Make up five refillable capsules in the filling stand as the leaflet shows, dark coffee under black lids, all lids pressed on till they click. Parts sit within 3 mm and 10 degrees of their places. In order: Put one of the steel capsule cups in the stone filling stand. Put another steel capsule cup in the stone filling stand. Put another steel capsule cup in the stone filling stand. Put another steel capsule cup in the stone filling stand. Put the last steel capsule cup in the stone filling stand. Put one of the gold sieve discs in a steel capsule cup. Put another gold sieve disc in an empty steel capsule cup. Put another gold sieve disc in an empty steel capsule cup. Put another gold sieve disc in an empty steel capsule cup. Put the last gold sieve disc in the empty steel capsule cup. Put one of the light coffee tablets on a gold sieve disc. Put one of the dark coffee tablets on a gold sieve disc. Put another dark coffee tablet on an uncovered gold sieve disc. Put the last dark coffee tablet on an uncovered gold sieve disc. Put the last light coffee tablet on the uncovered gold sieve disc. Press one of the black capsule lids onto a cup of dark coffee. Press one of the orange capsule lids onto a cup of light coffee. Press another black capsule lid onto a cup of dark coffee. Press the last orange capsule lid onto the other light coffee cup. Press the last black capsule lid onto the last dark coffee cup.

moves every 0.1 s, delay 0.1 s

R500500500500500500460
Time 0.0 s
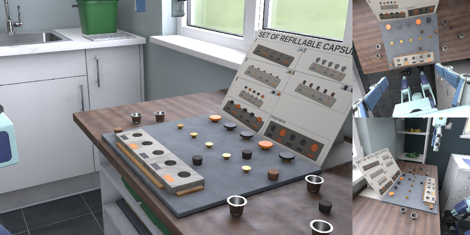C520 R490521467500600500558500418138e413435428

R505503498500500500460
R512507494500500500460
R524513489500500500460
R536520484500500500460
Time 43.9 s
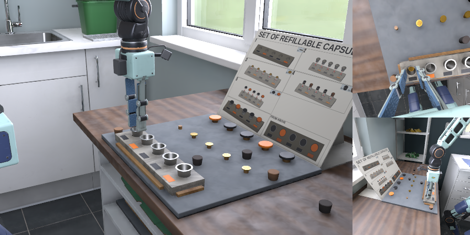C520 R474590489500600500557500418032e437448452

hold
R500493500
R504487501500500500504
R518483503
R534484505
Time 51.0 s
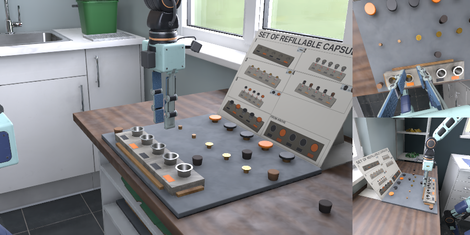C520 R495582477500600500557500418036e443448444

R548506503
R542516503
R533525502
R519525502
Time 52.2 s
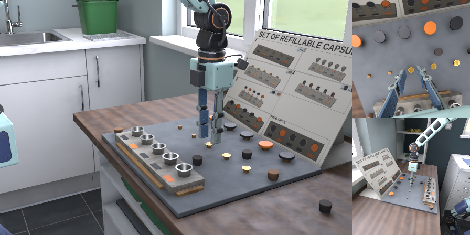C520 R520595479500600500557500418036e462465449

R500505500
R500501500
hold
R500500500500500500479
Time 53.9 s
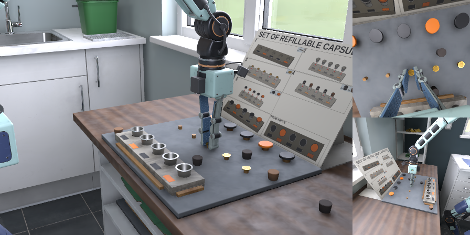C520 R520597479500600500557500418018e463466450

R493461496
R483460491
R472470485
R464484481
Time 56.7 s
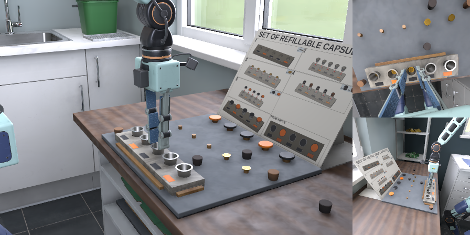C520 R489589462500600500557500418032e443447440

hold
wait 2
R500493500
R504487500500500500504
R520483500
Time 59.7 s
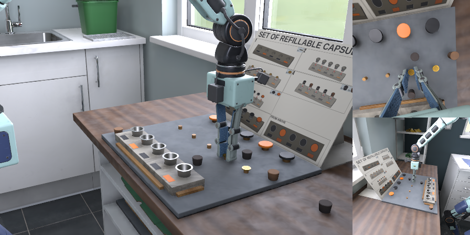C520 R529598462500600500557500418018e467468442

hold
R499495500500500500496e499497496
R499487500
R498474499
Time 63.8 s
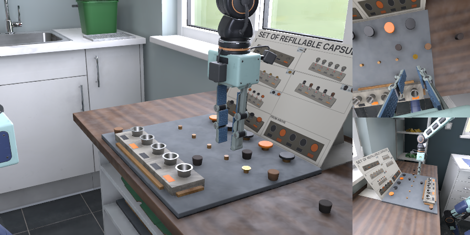C520 R531584446499600500557501418036e461458432

R521525499
R508519500
R501510500
hold
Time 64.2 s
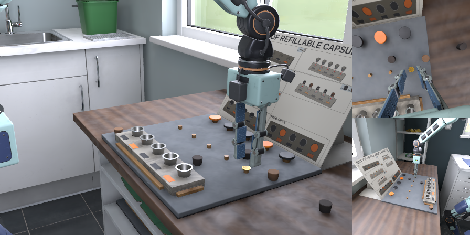C520 R538593446499600500557501418036e470469432

hold
hold
R500508500
R500516500
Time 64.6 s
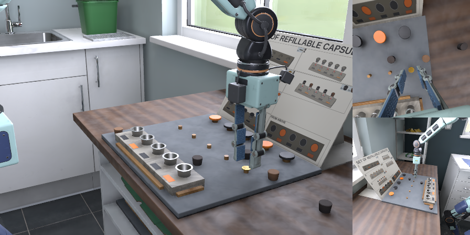C520 R538594446500600500557500418036e470469433

R500514500
R500506500
hold
hold
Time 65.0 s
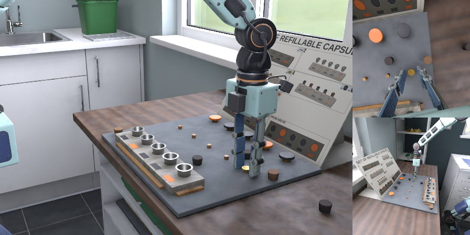C520 R538598446500600500557500418036e472471433

R500500500500500500479
hold
hold
hold
hold
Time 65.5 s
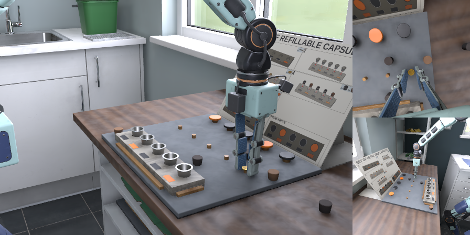C520 R538599446500600500557500418019e472471433

hold
R500500500500500500496
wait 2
R500494500
R499485500
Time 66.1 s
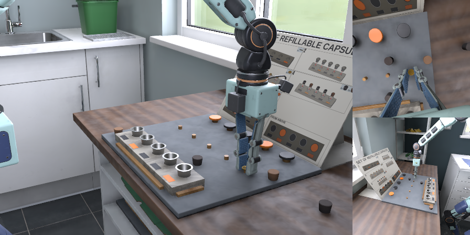C520 R538598446500600500557500418018e472471433

R497471499
R492460498
R480461494
R468470491
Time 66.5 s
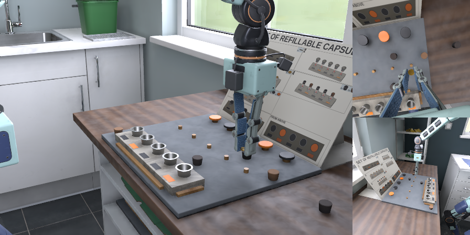C520 R536585445501600500557500418018e466464432

R459485488
R454497486
R454506486
R458508487
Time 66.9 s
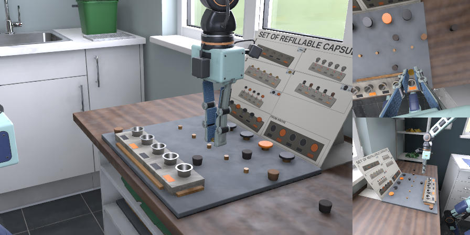C520 R518579439501600500557500418018e453452429

R469507491
R480505494
R491503497
hold
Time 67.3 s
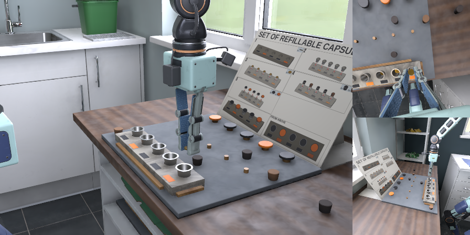C520 R506582436500600500557500418018e446447427

hold
hold
R497508498
R495515497
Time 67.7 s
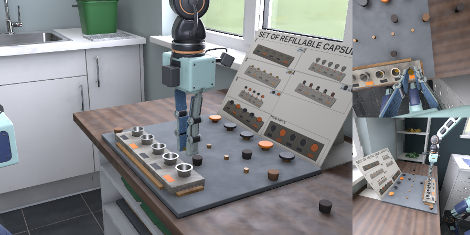C520 R505582436500600500557500418018e446447427

R496516497
R498512498
R499508499
R499505500
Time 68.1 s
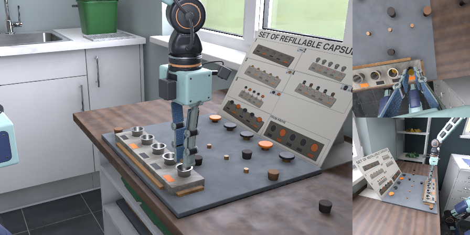C520 R504589434500600500557500418018e449449427

R500502500
R500501500500500500514
hold
hold
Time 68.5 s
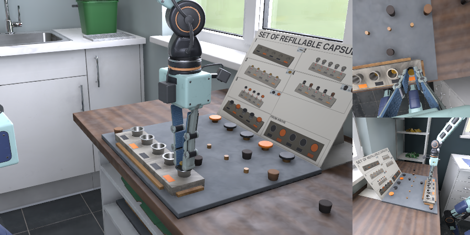C520 R504590434500600500557500418020e450450427

hold
hold
hold
R500494500
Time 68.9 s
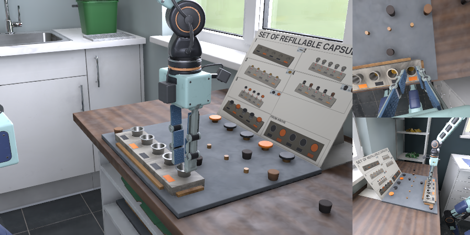C520 R504590434500600500557500418032e450450427

R503488500500500500508
R517484501
R532483503
R543488504
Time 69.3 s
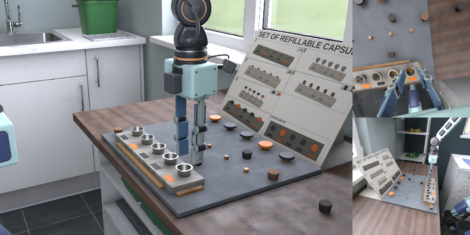C520 R509584435500600500557500418040e449449427

R546496504
R547500503
R547500503
R548501503
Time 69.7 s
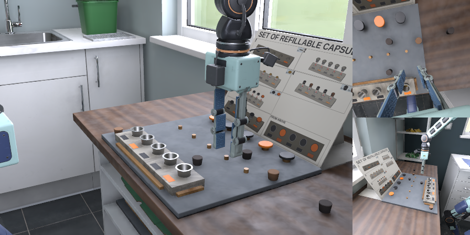C520 R529582437499600500557501418040e459456427

R546505504
R541513503
R533521502
R521522501
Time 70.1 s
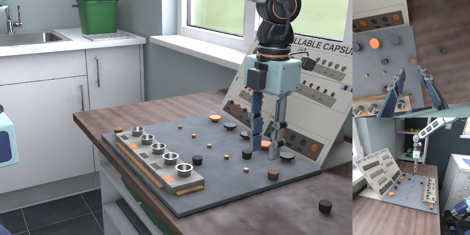C520 R547586438499600500557501418040e471469429

R508517501
R501508501500500498500
R500502500
hold
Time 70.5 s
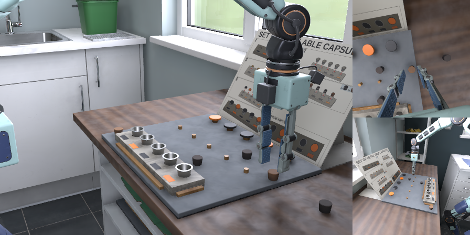C520 R551592439500600500557500418040e476476429

hold
R500508499
R500516499
R500514499
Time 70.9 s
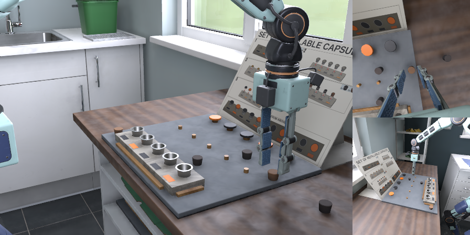C520 R551594438500600500557500418040e476477429

R500506499
hold
R500500500500500500483
hold
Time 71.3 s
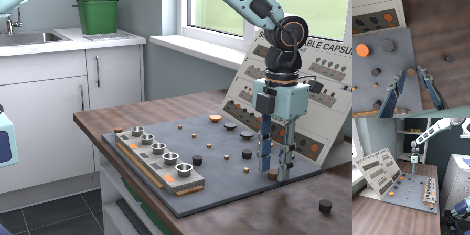C520 R551597438500600500557500418040e477479429

hold
hold
hold
hold
R500494500
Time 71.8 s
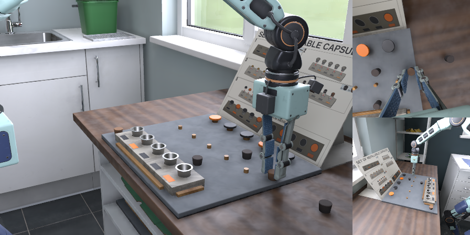C520 R551597438500600500557500418023e477479429

R499486500
R495472500
R489462500
R478463499
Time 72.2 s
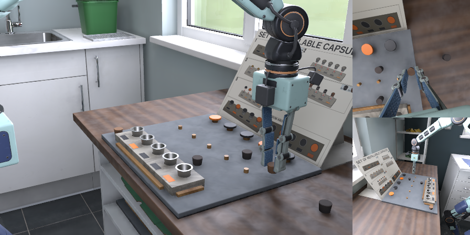C520 R550590438500600500557500418023e475474429

R466472498
R457484498
R453495499
R451502499
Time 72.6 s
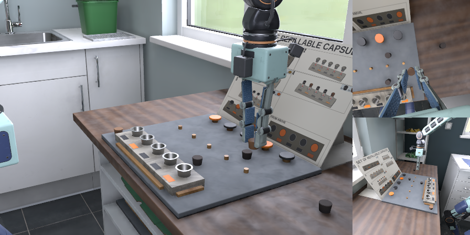C520 R537578437501600500557500418023e462460428

R452504498
R453506498
R457507499
R468506499
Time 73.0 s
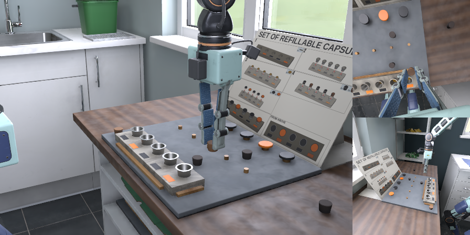C520 R516579436501600500557499418023e450450427

R480504499
R491502500
hold
R500500500
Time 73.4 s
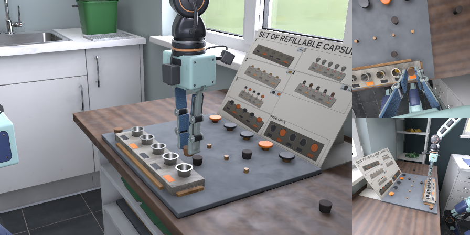C520 R506581436501600500557500418023e445447427

hold
R500501499
R497507498
R494513496
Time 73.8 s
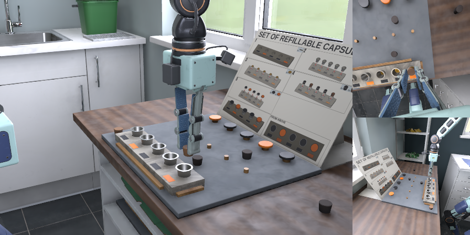C520 R506581436500600500557500418023e446447427

R494514496
R497513497
R499511499
R499508499
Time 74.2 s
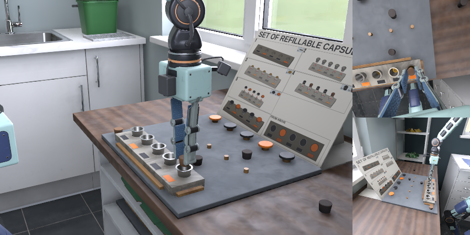C520 R504587435500600500557500418023e448448427

R500505500
R500503500
hold
R500500500500500500513
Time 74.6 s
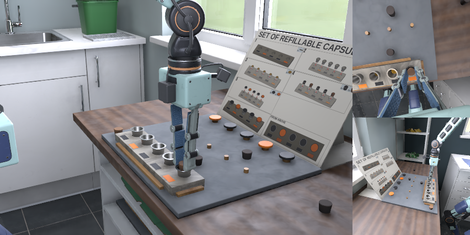C520 R504590434500600500557500418023e450449427

R500500500
hold
hold
hold
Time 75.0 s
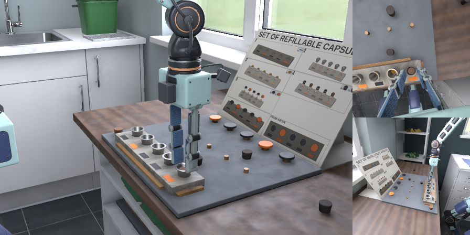C520 R504590434500600500557500418036e450450427

hold
R501493500
R504486499500500500504
R518483494
R533484488
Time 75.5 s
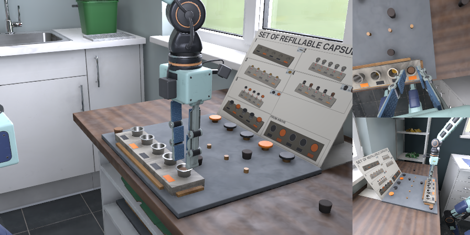C520 R504587434500600500557500418039e448448427

R543490484
R546497484
R547500484
R547500484
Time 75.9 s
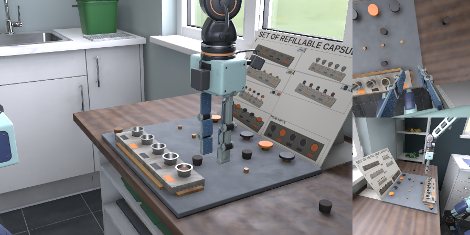C520 R521582428500600500557500418040e455453424

R546500483
R547500483
R548500483
R547501484
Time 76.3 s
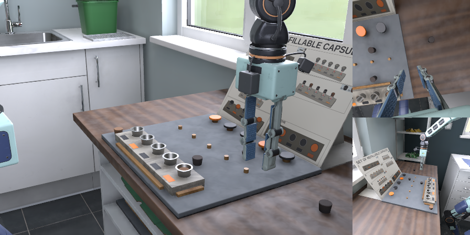C520 R542582421499600500557501418040e468465421

R547503484
R546508485
R538519487
R528528491
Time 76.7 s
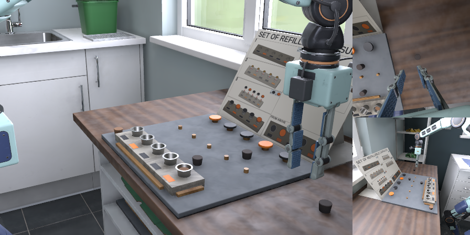C520 R562584415499600500557501418040e480483418

R516527495
R507519498
R503509500
hold
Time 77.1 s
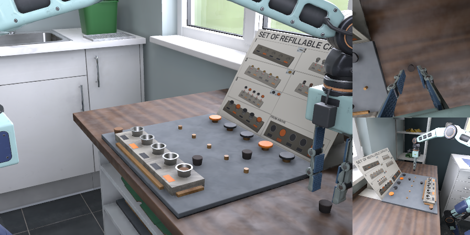C520 R570594412499600500557501418040e486498417

hold
R500500500
R500502500
R500508500
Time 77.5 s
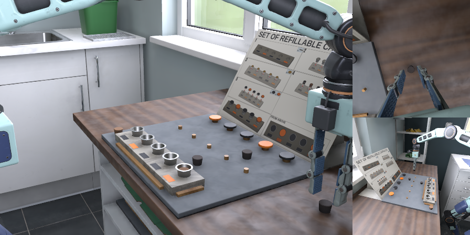C520 R570595412500600500557500418040e486498417

R500514501
R500512501
R500505500
hold
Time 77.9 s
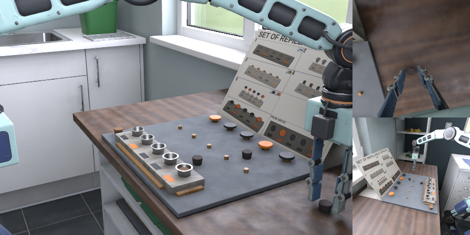C520 R570599412500600500557500418040e487500417

R500501500500500500483
hold
hold
hold
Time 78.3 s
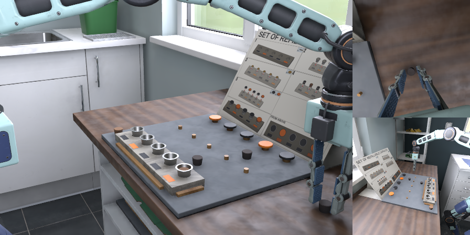C520 R570600412500600500557500418030e487501417

hold
hold
R500494500
R499487500
R497472501
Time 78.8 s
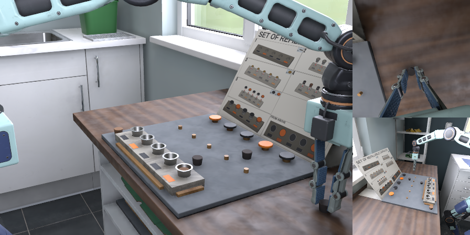C520 R570599412500600500557500418024e487500417

R493459504
R483456509
R472464515
R462477520
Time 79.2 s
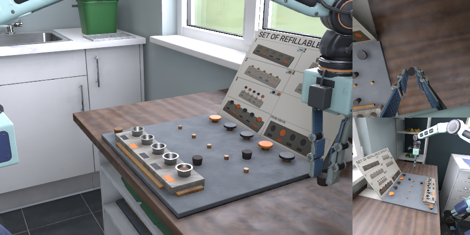C520 R566584414500600500557500418024e482487418

R456490524
R454497525
R454499525
R453501524e473471506
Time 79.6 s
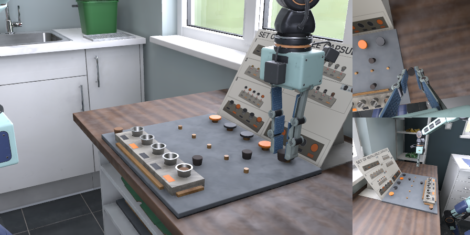C520 R549577424501600500557499418024e469467422

R453501525
R454500524
R454501525
R455503525
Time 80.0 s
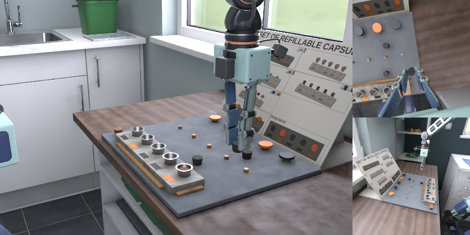C520 R528578434501600500557499418024e457455426

R455504524
R455506524
R459507522
R470506516
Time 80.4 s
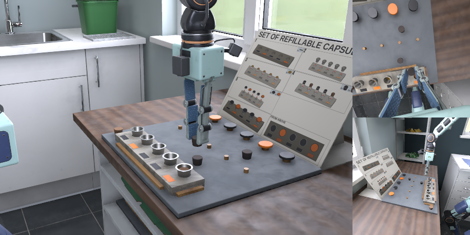C520 R508579445501600500557499418024e446447430

R481503510
R491502505
hold
hold
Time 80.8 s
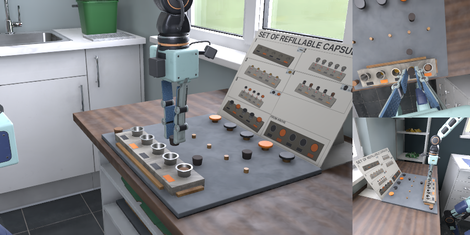C520 R499581450501600500557499418024e442445432

hold
hold
R497506498
R494513496
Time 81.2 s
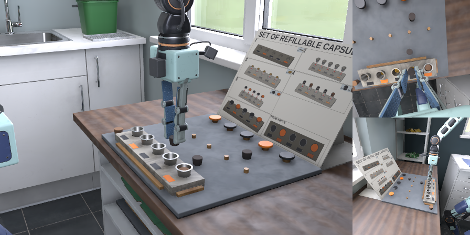C520 R499581450500600500557500418024e442445432

R494515496
R497513497
R499510499
R500508499
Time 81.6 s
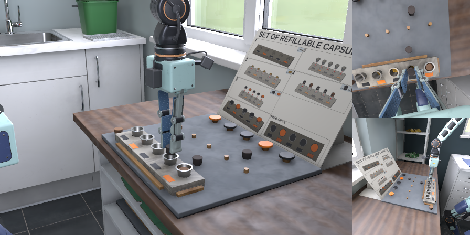C520 R497587448500600500557500418024e445447432

R500506500
R500504500
hold
R499500500500500500512
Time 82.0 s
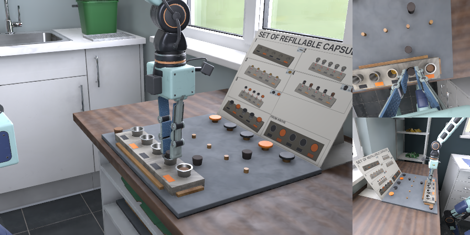C520 R497589448500600500557500418024e447448433

hold
hold
hold
hold
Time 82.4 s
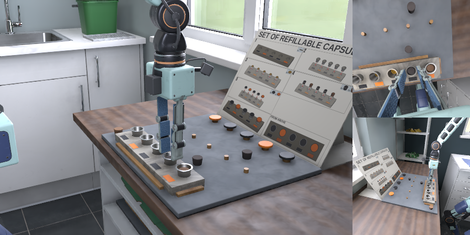C520 R496589448500600500557500418036e447448433

hold
R501494500
R503488501500500500504
R516486507
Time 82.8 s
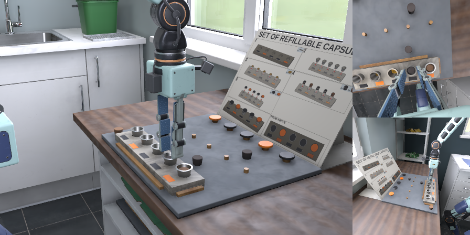C520 R497588448500600500557500418036e446448432

R529488514
R535501517
R530515515
R519520509
